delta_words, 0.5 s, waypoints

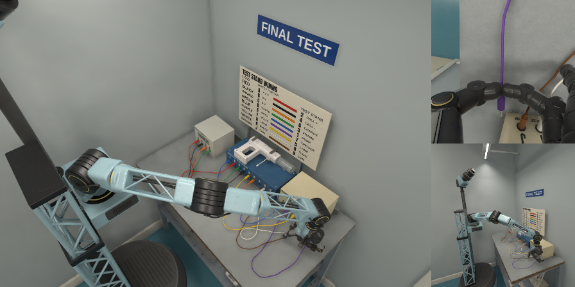R 363 1285 653, 2 100 3, -74 0 68, 0, tips 0 -13 158, 30 97 175, 0 7 160, -30 97 175. Camera 1326, -3 69 72, 100 4 0

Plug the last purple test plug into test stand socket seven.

R left 11 up 30 away 6t500508495i500499500m500487492r500502499
